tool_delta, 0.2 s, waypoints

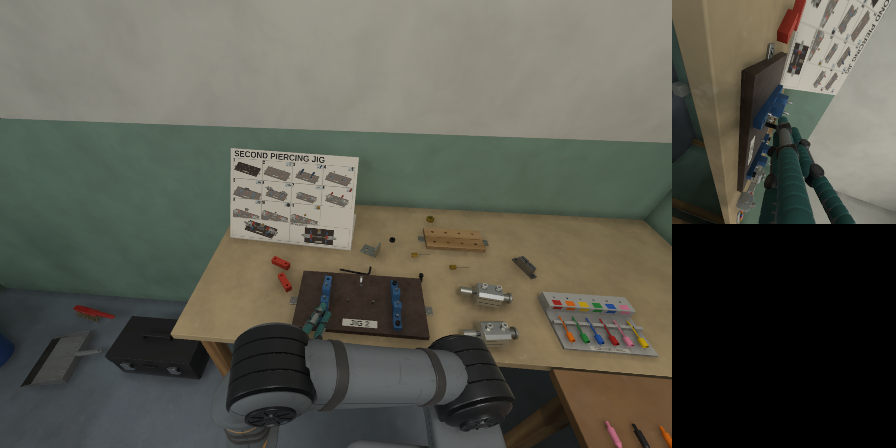R -35 641 403, 34 22 91, -77 -49 41, 15. Base. Camera 710, 0 66 75, 100 0 0

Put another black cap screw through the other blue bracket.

R502499500500500500485 B500500500
